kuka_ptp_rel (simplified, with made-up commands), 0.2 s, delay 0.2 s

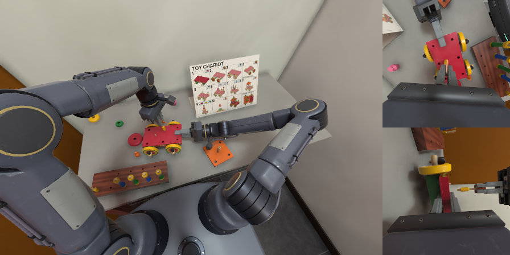R joints 57 60 44 120 49 33 -62, 414 -68 76, 25 96 -14, 3 13 99, 17. L joints -41 35 -15 90 -3 64 82, 437 -5 171, -4 -11 -99, -78 62 -4, 6. Torso joints 487. Base. Camera 42 -22 669, 54 -17 -82, -29 -96 0

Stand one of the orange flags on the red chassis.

R: PTP_REL {A1 -0.01, A2 0.01, A3 0.02, A4 0.03, A5 0.02, A6 -0.05, A7 -0.02}
R: GRIP(7.3)
L: PTP_REL {A1 -1.36, A2 2.67, A3 -0.87, A4 -2.36, A5 1.81, A6 -0.10, A7 6.90}
L: GRIP(0.0)
